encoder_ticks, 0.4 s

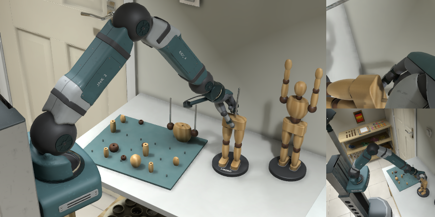R joints -1 40 102 -9 -43, 699 2 197, 28 -40 -87, 83 56 1, 31, tips 15 15 125, 15 78 125, 6 44 75. Torso joints 626. Camera -395 -1052 1194, 51 67 -54, 80 -60 0
2034,2509,3208,1948,1561,31,15,15,125,15,78,125,6,44,75,626

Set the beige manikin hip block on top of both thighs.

2014,2434,3254,1970,1554,32,15,14,124,15,79,125,6,44,75,626
